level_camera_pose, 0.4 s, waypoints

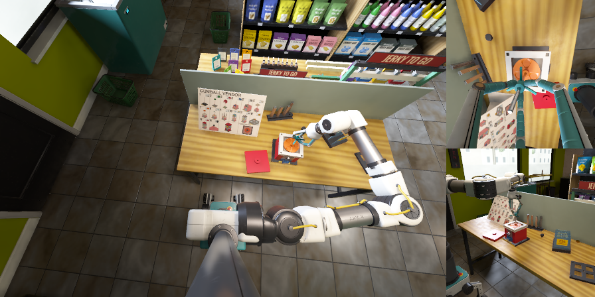R 428 880 406, -7 97 21, -64 12 -76, 17, tips 0 -15 199, 13 7 199, -13 7 199. Base. Camera 1125, -1 93 36, 100 1 0
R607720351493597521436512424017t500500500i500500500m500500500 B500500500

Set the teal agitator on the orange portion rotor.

R607734351493597522436513424003t500512496i486491494m514490494
